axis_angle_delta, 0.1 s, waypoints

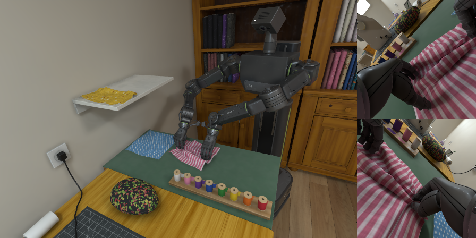R 590 -205 12, 2 1 -100, 97 25 2, 0, tips 13 35 102, 18 42 105, 2 42 105, -10 36 101, -23 40 92. L 555 -51 16, 1 0 -100, -98 -22 -1, 60, tips 13 3 105, 17 -70 105, 3 -69 105, -11 -68 102, -23 -70 92. Base. Camera 1197 505 673, -58 -68 -45, -73 68 -9

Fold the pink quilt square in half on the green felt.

right position: -0.1 -0.1 -0.6; rotation: -0.01 0.75 0.66 0.2; thumb: 0.5 3.1 -2.0; index: -0.4 -2.6 -1.5; middle: 0.3 -1.2 -0.6; ring: 0.0 0.2 0.1; little: 0.0 0.1 0.0
left position: 0.6 0.2 0.5; rotation: 0.15 -0.99 0.07 0.7; gripper: 5.7; thumb: 0.0 0.0 0.0; index: 0.0 0.5 0.0; middle: 0.0 0.1 0.0; ring: 0.0 0.4 0.0; little: 0.0 0.3 0.0
base: 0.0 0.0 0.0
